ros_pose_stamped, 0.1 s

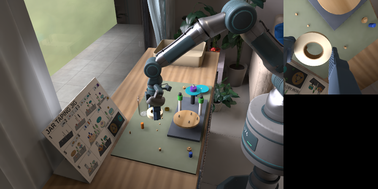R 627 -8 138, -1 14 -99, -17 98 14, 78. Base. Camera 677 841 856, 1 -82 -57, -100 4 -8
pose: {position: {x: 0.6266, y: -0.0082, z: 0.1375}, orientation: {x: -0.083, y: 0.994, z: 0.068, w: 0.002}}
gripper: {position: 0.0776}
base: {forward: 0.0000, left: 0.0000, turn_left: 0.000}

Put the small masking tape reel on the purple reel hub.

pose: {position: {x: 0.5860, y: -0.0415, z: 0.1554}, orientation: {x: -0.084, y: 0.994, z: 0.066, w: -0.003}}
gripper: {position: 0.0669}
